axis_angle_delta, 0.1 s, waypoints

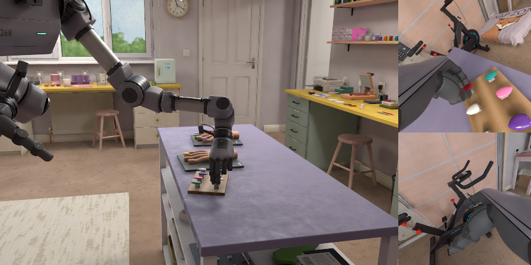R 390 -374 295, 78 -10 -62, -17 -98 -5, 96, tips 15 -12 123, 26 105 124, 5 106 125, -16 106 122, -40 102 103. L 532 291 46, 1 -3 -100, -18 98 -3, 11, tips 15 -33 124, 22 -61 125, 5 -59 125, -11 -40 61, -27 -38 56. Base. Camera 843 -793 489, -31 92 -24, 95 32 0

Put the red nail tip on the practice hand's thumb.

right position: 0.0 0.0 0.0
left position: -0.5 1.4 2.2; rotation: -0.30 -0.69 0.65 0.3; gripper: 0.0; thumb: 0.1 -0.8 -0.2; index: 0.0 0.3 -0.1; middle: 0.0 0.5 -0.2; ring: 0.0 -0.1 -0.3; little: 0.0 0.0 -0.2
base: 0.0 0.0 0.0
